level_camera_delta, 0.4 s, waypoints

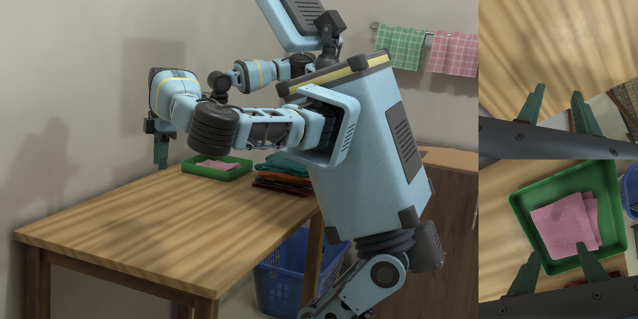R -40 532 2230, 1 100 4, 55 -4 83, 52. L -167 450 1589, 0 100 0, 36 0 -93, 39. Base. Camera 1461, 2 26 97, 100 -8 0

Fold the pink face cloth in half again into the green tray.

R504520544495538506492 L500500500 B500500500
